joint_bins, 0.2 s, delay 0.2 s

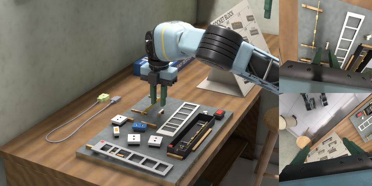R joints 163 -4 -73 65 -61 115 -99, 428 61 324, 0 0 -100, 0 100 0, 110. L joints 13 124 12 93 121 -74 128, 501 502 74, 0 0 -100, -87 -49 0, 23. Torso joints 233. Base. Camera -617 1253 733, 77 -47 -42, -52 -85 0

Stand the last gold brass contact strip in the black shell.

127 128 128 128 128 128 128 255 119 132 133 119 131 128 125 53 129 128 128 128
